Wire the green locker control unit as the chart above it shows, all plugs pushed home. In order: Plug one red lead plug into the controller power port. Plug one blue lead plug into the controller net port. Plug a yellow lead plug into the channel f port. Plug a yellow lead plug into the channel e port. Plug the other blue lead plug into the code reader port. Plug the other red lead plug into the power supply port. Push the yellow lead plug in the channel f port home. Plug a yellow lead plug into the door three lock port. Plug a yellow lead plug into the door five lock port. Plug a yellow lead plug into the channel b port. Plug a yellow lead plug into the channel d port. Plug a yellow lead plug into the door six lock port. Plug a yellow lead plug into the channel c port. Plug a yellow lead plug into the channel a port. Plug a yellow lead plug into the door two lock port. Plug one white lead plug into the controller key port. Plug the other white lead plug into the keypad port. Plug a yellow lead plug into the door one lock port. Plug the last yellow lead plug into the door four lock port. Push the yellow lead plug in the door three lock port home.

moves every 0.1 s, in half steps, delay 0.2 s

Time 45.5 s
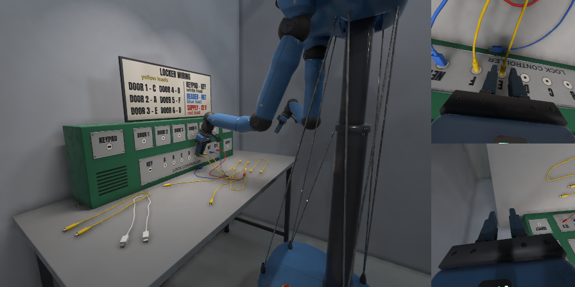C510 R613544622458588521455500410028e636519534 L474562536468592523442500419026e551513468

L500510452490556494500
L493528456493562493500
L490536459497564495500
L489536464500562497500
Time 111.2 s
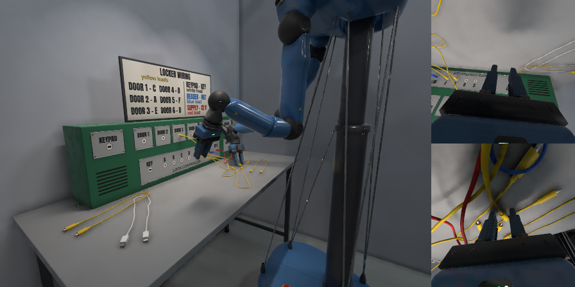C510 R536587551516592465590500543029e599510547 L484544439466588533431501428026e574519446

R500500500499500499471
hold
hold
hold
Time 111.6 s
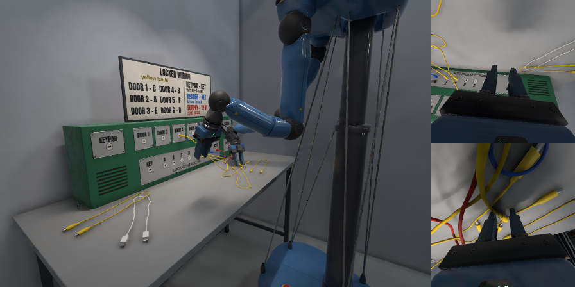C510 R536587551517592465590500543029e599510547 L484544439466588533431501428026e574519446

hold
hold
hold
hold
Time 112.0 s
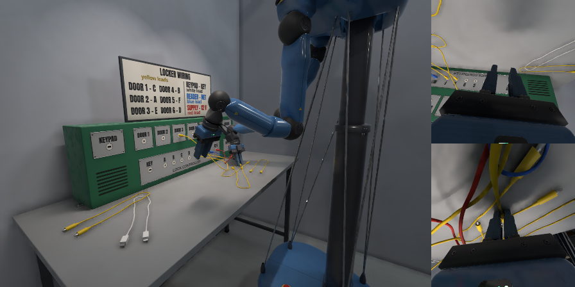C510 R536587551517592464590500543011e598510547 L484544438466588533431501428026e574519446

R492472503502502504500
R485438508502504510500
R486406507504504514500
R489386504505510515500
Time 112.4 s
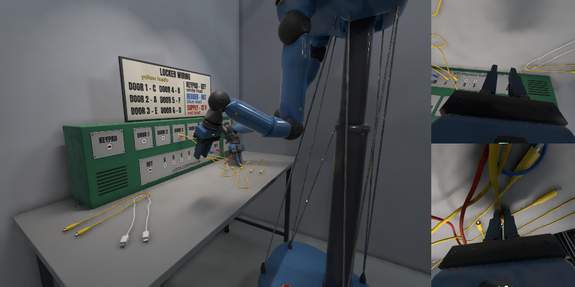C510 R535585551516592465591501542011e599510547 L484545439466588533431501428026e574519446

R489392501512530511500
R483414501519550503500
R477444501518562497500
R469470505515568498500
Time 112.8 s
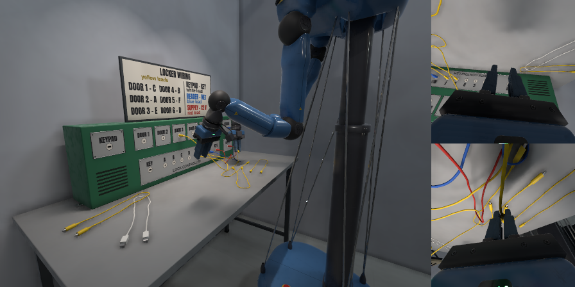C510 R532560552500596471596508527011e607514544 L484544439466588533431501428026e574519446

R466484505514570499500
R463488505514570499500
R463488505511570502500
R465486504510570506500
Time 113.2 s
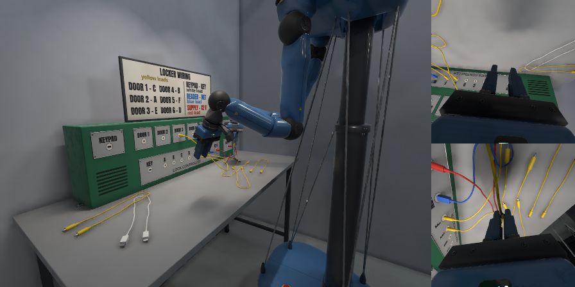C510 R526554553491598484598506483011e607514542 L484544439466588533431501428026e574519446

R465484501508570509500
R463482499506568511500
R462480501505568515500
R463478499503568518500
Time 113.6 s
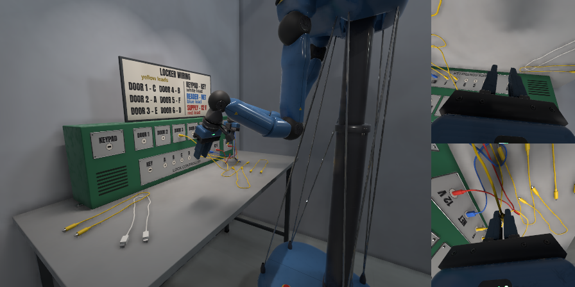C510 R517551554482598501571513431011e604513540 L484544439466588533431501428026e574519446

R463476499500568521500
R462474498499568526500
R461470495496566529500
R461468495493564529500
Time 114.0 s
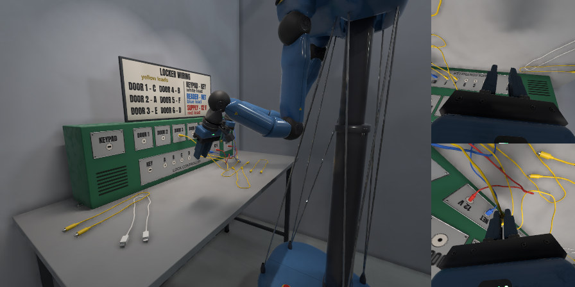C510 R509546554472595514524521405011e602512537 L484544439466588533431501428026e574519446

R459468495491562532500
R456466496489560533500
R456466498489554533500
R456468501489546530500
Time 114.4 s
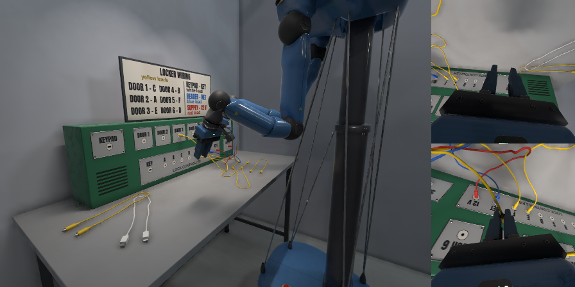C510 R499539553460588526472515405011e599511535 L484544439466588533431501428026e574519446

R458478511491530522500
R464490516496514510500
R477496514499504504500
R492498506
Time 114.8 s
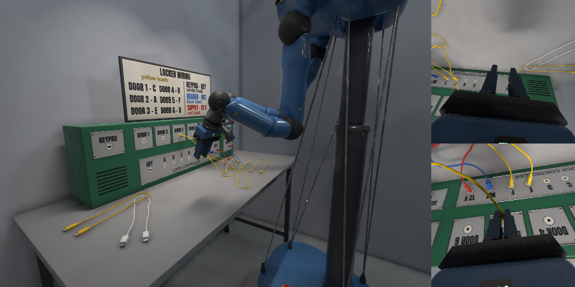C510 R490533554453582533444501417011e593508535 L484544438466588533431501428026e574519446

hold
R500498500500500500500
hold
hold
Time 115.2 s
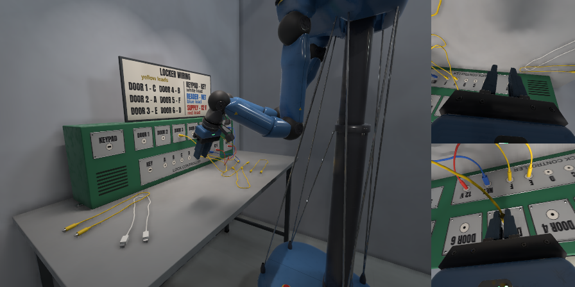C510 R488533555452581533443500417011e593508535 L484544439466588533431501428026e574519446

R501500496500502500500
R502502494
R500502497
R497500500
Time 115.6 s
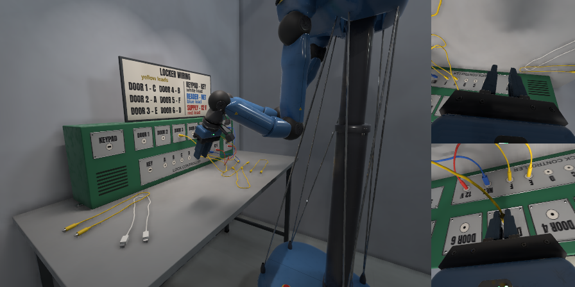C510 R488533555452581533443500418011e593508535 L484544439466588533431501428026e574519446

R495500503
R493500505
R492500506
R489498509
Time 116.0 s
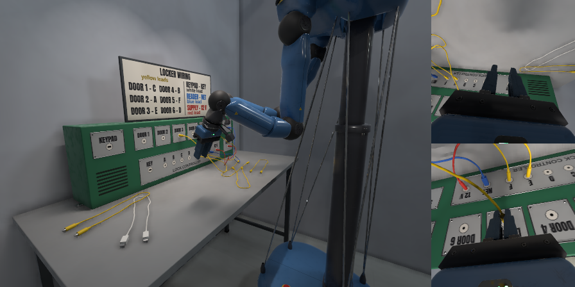C510 R487534555452581533443500418011e592507535 L484544439466588533431501428026e574519446

R485498511
R480498514
R477500517502500504500
R476500518502500504500
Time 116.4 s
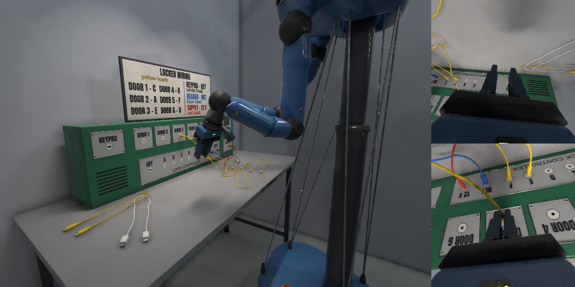C510 R486534556453582533443500418011e590506535 L484544438466588533431501428026e574519446

R478498515
R481500515
R491500508
R499500501
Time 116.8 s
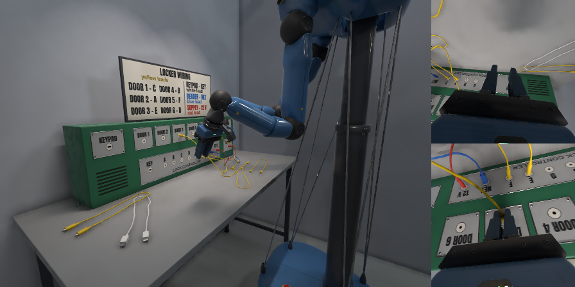C510 R485534556454582533443500418011e589506536 L485544438466588533431501428026e574519446

R501498499
hold
hold
R500498500501500501515
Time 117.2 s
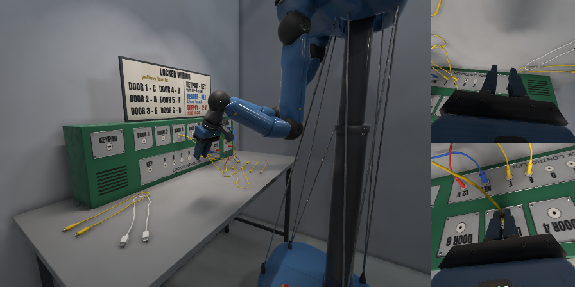C510 R485534556453582533443500418011e590507535 L483545439466588533431501428026e574519446

hold
R500498500
hold
hold
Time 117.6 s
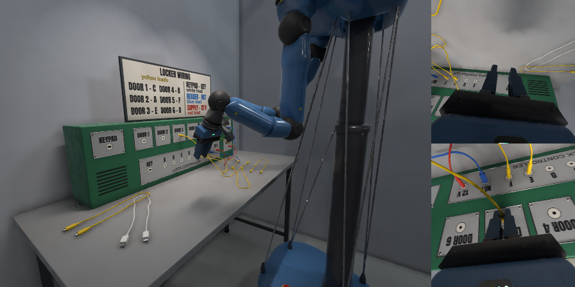C510 R485534556452581534443500418017e590507535 L484544439466588533431501428026e574519446

hold
R514476491500500500503 L496506526500504500492
R530454487 L489514554499508499500
R552460520500500494500 L488520583498512496500
R572478561498502490500 L492522605498516496500
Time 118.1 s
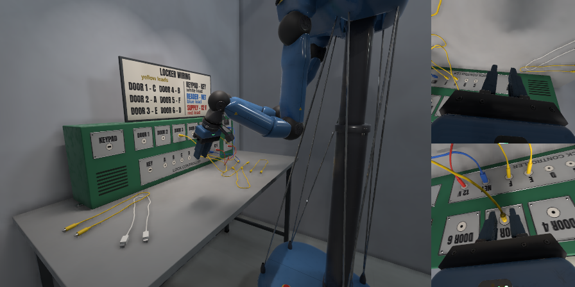C510 R487530555452581534443500418029e592508535 L483546443467588534429501429026e574519446

R579500592498502487500 L499524619498518496500
R582518607498500487500 L508526624498518496500
R586524605498500487500 L517526622499520499500
R591522599495500488500 L526526619499520499500
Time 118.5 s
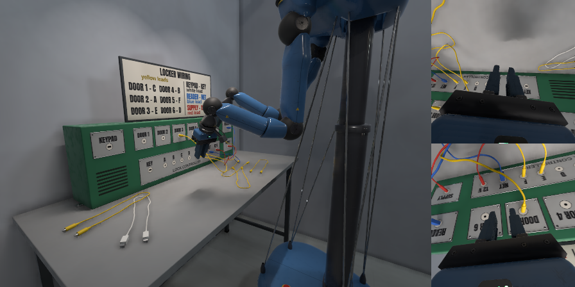C510 R502527569458584533442503418029e600511541 L482551466475590535421502438018e573519446

R598520592496500489500 L534526616499518499500
R604520584496498489500 L542524615499520499500
R607520579495498490500 L553524612499520499500
R609520576494498492500 L560524607500520500500
